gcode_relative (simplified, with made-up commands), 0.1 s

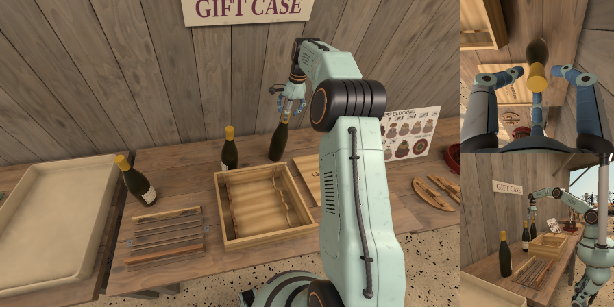R 636 -166 1093, 0 0 -100, 85 -53 0, 52, tips 0 -33 147, 30 17 147, -30 17 147. Base. Camera 46 196 1563, 65 -12 -75, -18 -98 0

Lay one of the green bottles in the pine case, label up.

G91 G1 X0.1 Y0.5 Z-4.4 A0.0 B0.0 C0.0 S30.7
M100 (thumb) 0.0 3.5 0.0
M100 (index) -2.7 -2.1 0.1
M100 (middle) 2.9 -1.6 0.0
